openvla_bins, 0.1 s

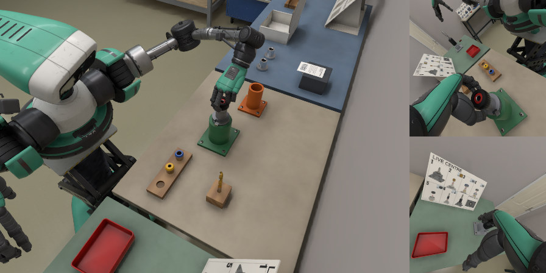R -340 149 484, -2 63 77, 55 66 -52, 96, tips 15 -12 123, 21 106 124, 4 106 125, -13 107 122, -28 104 102. L 61 -117 909, -2 62 78, 60 -61 51, 47, tips 15 -17 124, 24 -79 126, 6 -78 126, -10 -43 56, -22 -42 51. Base. Camera 1708, 1 -63 -78

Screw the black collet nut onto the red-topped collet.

128 128 128 128 128 128 255 128 128 128 128 128 128 128 128 128 128 128 128 128 128 128 129 128 128 128 102 96 146 128 132 128 128 124 128 128 125 128 128 129 129 128 128 128 128 128 128
